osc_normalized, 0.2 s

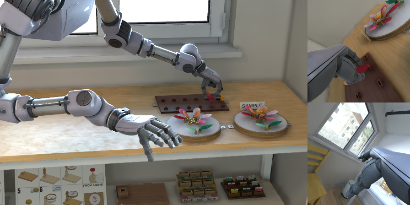R 406 -236 252, 67 -20 -71, 67 -25 70, 96, tips 15 -12 123, 26 105 124, 5 106 125, -16 106 122, -40 102 103. L 420 629 56, -3 11 -99, -92 -38 -2, 22, tips 15 -27 124, 22 -64 125, 5 -65 126, -12 -41 59, -27 -38 54. Base. Camera 668 -1424 930, -22 89 -41, 97 25 2

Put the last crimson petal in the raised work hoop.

[0.000, 0.000, 0.000, 0.000, 0.000, 0.000, -1.00, 0.000, 0.000, 0.000, 0.000, 0.000, 0.000, 0.000, 0.000, 0.000, 0.000, 0.000, 0.000, 0.000, 0.000, 0.000, -0.003, -0.030, 0.154, -0.001, 0.006, -0.103, 0.85, 0.000, 0.000, 0.000, 0.000, 0.000, 0.000, 0.000, 0.000, 0.000, 0.000, 0.000, 0.000, 0.000, -0.002, -0.007, 0.000, 0.000, 0.000]
